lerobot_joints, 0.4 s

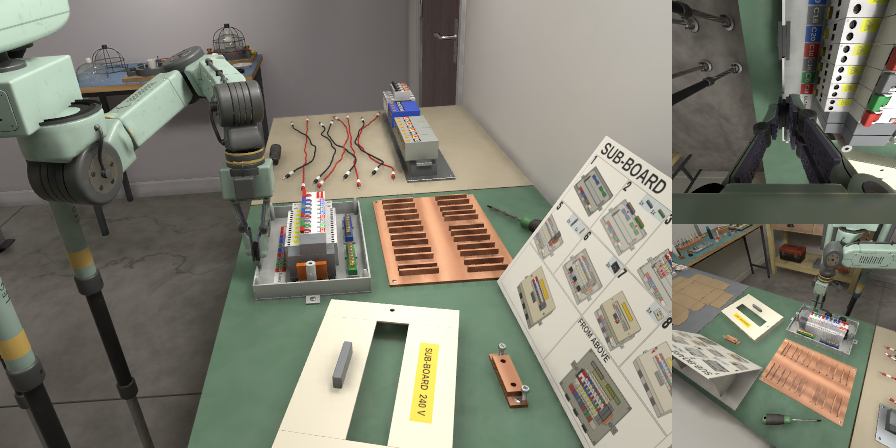R joints -72 102 74 141 -112 -85 19, 514 -31 67, -1 -10 -99, 100 0 -1, 12. Torso joints 615. Base. Camera 664 -850 527, -1 88 -47, 100 -3 -6
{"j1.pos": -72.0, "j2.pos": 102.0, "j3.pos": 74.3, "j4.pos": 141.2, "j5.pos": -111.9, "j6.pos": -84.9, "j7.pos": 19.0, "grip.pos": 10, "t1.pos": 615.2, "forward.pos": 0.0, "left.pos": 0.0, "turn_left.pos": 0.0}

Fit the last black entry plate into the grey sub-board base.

{"j1.pos": -72.1, "j2.pos": 101.4, "j3.pos": 75.7, "j4.pos": 141.7, "j5.pos": -110.5, "j6.pos": -84.4, "j7.pos": 18.8, "grip.pos": 0, "t1.pos": 615.2, "forward.pos": 0.3, "left.pos": -0.1, "turn_left.pos": 0.0}
